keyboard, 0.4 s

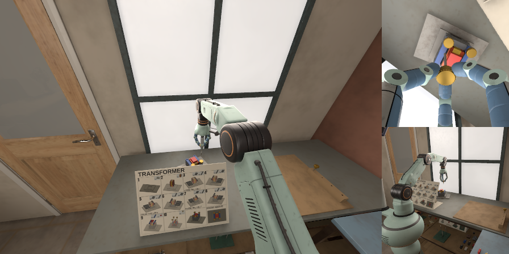R 67 506 596, 0 100 -4, -91 -1 -42, 19, tips 0 -17 147, 16 9 146, -15 8 146. Base. Camera 734, 0 53 84, 100 0 0

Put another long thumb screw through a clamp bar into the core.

> a78 f19 w15 q12 j1 x15
